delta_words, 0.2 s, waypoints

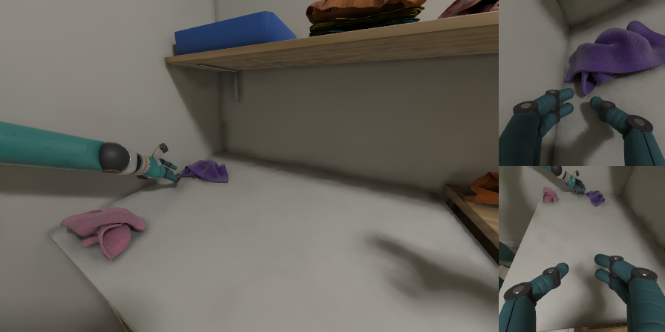R 352 93 119, -65 59 48, 52 -12 85, 36, tips 0 -27 145, 12 25 146, -12 26 146. L -278 277 556, 22 57 80, 78 39 -49, 22, tips 0 20 145, 12 -19 146, -12 -19 147. Base. Head 26 24. Camera 1074, 0 41 91, 100 0 0

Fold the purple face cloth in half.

R right 0 open 1t500500500i500499500m500500500 L right 1 down 1 away 1 ccw 3 tipright 5 open 1t500501500i500500500m500500500
